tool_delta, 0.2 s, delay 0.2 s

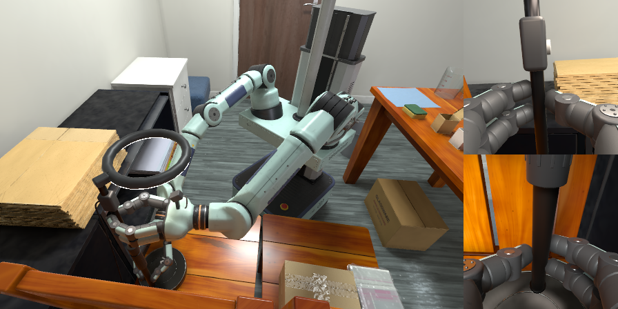R -266 818 334, -14 44 -89, -99 0 15, 12, tips 0 -19 176, 15 15 177, -15 16 177. L -260 480 328, -100 -3 -2, -2 0 100, 8, tips 0 14 176, 15 -17 177, -15 -17 177. Camera 1372, 1 65 76, 100 -1 0

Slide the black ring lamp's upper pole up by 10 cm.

R500500500500500500488t500524488i500482492m500481492 L510500499500500500492t500475487i500518493m500518492
